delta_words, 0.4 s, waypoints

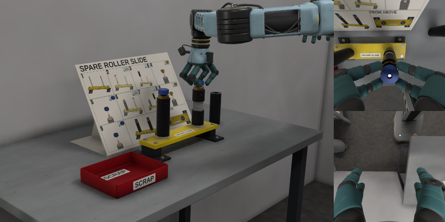R 587 207 1854, 0 100 0, -67 0 -74, 112, tips 19 -66 131, 19 66 131, -19 66 131, -19 -66 131. L 112 340 1527, 0 100 0, 70 0 72, 23, tips 19 20 109, 19 -19 109, -19 -19 109, -19 19 109. Base. Camera 523, 0 27 96, 100 -2 0

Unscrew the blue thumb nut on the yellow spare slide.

R right 0 tipaway 0 L right 0 cw 62 close 2t500498500i500503500m500503500r500497500 B500500500
